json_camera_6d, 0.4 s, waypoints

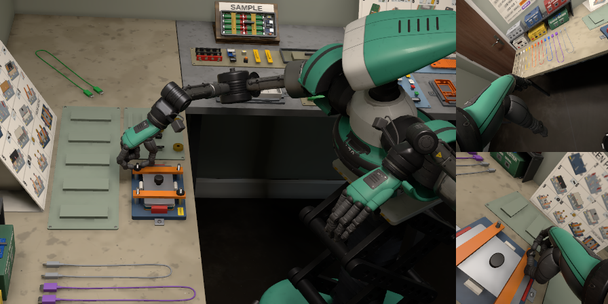R -238 44 1986, -6 85 53, -95 11 -28, 7, tips 18 31 106, 18 62 108, 6 45 64, -10 43 57, -22 41 52. L 257 143 1553, -10 80 59, 88 -20 43, 96, tips 15 12 123, 21 -106 124, 4 -106 125, -13 -107 122, -28 -104 102. Base. Camera 1247, 10 -81 -58
{"right": {"position": [-0.238, 0.044, 1.986], "rotation": [0.294, 0.523, -0.800, -0.954, 0.107, -0.280], "gripper": 0.007, "thumb": [0.018, 0.031, 0.106], "index": [0.018, 0.062, 0.108], "middle": [0.006, 0.045, 0.064], "ring": [-0.010, 0.043, 0.057], "little": [-0.022, 0.041, 0.052]}, "left": {"position": [0.257, 0.143, 1.553], "rotation": [-0.464, -0.561, 0.686, 0.880, -0.203, 0.429], "gripper": 0.096, "thumb": [0.015, 0.012, 0.123], "index": [0.021, -0.106, 0.124], "middle": [0.004, -0.106, 0.125], "ring": [-0.013, -0.107, 0.122], "little": [-0.028, -0.104, 0.102]}, "base": [0.000, 0.000, 0.000]}

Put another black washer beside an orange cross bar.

{"right": {"position": [-0.238, 0.046, 1.987], "rotation": [0.293, 0.523, -0.800, -0.954, 0.107, -0.280], "gripper": 0.000, "thumb": [0.017, 0.034, 0.105], "index": [0.019, 0.057, 0.106], "middle": [0.006, 0.044, 0.065], "ring": [-0.010, 0.043, 0.057], "little": [-0.021, 0.041, 0.052]}, "left": {"position": [0.257, 0.143, 1.553], "rotation": [-0.464, -0.561, 0.686, 0.880, -0.203, 0.429], "gripper": 0.096, "thumb": [0.015, 0.012, 0.123], "index": [0.021, -0.106, 0.124], "middle": [0.004, -0.106, 0.125], "ring": [-0.013, -0.107, 0.122], "little": [-0.028, -0.104, 0.102]}, "base": [0.000, 0.000, 0.000]}
